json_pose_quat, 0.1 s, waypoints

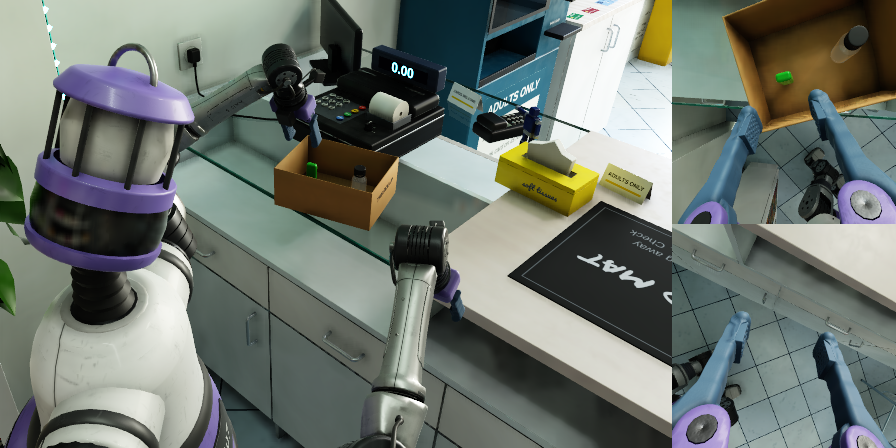R 506 217 126, 27 42 -86, 84 -55 0, 64. L 282 694 185, 20 38 -90, 88 -47 0, 49. Camera 274 -612 877, 6 81 -58, 100 -4 4
{"right": {"position": [0.506, 0.217, 0.126], "rotation": [0.124, -0.849, -0.460, -0.229], "gripper": 0.064}, "left": {"position": [0.282, 0.694, 0.185], "rotation": [0.113, -0.838, -0.501, -0.187], "gripper": 0.049}}

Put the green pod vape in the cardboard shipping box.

{"done": true}
